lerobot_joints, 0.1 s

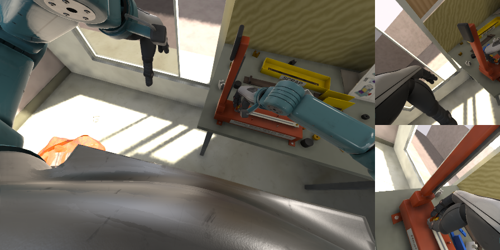R joints 55 40 -71 113 32 -66 48, 476 -115 872, 0 0 -100, 92 40 0, 9, tips 15 34 125, 24 58 125, 6 58 126. L joints 81 42 -53 142 63 -115 81, 387 158 1107, 0 0 -100, -100 0 0, 96, tips 15 12 123, 21 -106 124, 4 -106 125. Torso joints 326. Base. Camera 121 14 1360, 42 10 -90, 24 -97 0
{"right_j1.pos": 54.8, "right_j2.pos": 40.4, "right_j3.pos": -70.5, "right_j4.pos": 112.7, "right_j5.pos": 31.9, "right_j6.pos": -66.3, "right_j7.pos": 47.5, "right_grip.pos": 9, "right_thumb_x.pos": 14.9, "right_thumb_y.pos": 34.3, "right_thumb_z.pos": 125.2, "right_index_x.pos": 24.2, "right_index_y.pos": 58.3, "right_index_z.pos": 125.4, "right_middle_x.pos": 6.5, "right_middle_y.pos": 57.5, "right_middle_z.pos": 126.2, "left_j1.pos": 80.9, "left_j2.pos": 41.5, "left_j3.pos": -53.4, "left_j4.pos": 141.7, "left_j5.pos": 62.8, "left_j6.pos": -115.5, "left_j7.pos": 81.4, "left_grip.pos": 100, "left_thumb_x.pos": 15.2, "left_thumb_y.pos": 12.0, "left_thumb_z.pos": 123.1, "left_index_x.pos": 21.2, "left_index_y.pos": -105.7, "left_index_z.pos": 124.2, "left_middle_x.pos": 4.1, "left_middle_y.pos": -106.2, "left_middle_z.pos": 125.3, "t1.pos": 326.0, "forward.pos": 0.0, "left.pos": 0.0, "turn_left.pos": 0.0}

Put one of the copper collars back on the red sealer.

{"right_j1.pos": 54.7, "right_j2.pos": 40.4, "right_j3.pos": -70.6, "right_j4.pos": 112.6, "right_j5.pos": 31.9, "right_j6.pos": -66.2, "right_j7.pos": 47.5, "right_grip.pos": 12, "right_thumb_x.pos": 14.9, "right_thumb_y.pos": 32.3, "right_thumb_z.pos": 125.2, "right_index_x.pos": 24.2, "right_index_y.pos": 60.3, "right_index_z.pos": 125.4, "right_middle_x.pos": 6.5, "right_middle_y.pos": 59.5, "right_middle_z.pos": 126.2, "left_j1.pos": 81.0, "left_j2.pos": 41.5, "left_j3.pos": -53.4, "left_j4.pos": 141.7, "left_j5.pos": 62.8, "left_j6.pos": -115.5, "left_j7.pos": 81.4, "left_grip.pos": 100, "left_thumb_x.pos": 15.2, "left_thumb_y.pos": 12.0, "left_thumb_z.pos": 123.1, "left_index_x.pos": 21.2, "left_index_y.pos": -105.7, "left_index_z.pos": 124.2, "left_middle_x.pos": 4.1, "left_middle_y.pos": -106.2, "left_middle_z.pos": 125.3, "t1.pos": 325.9, "forward.pos": 0.0, "left.pos": 0.0, "turn_left.pos": 0.0}
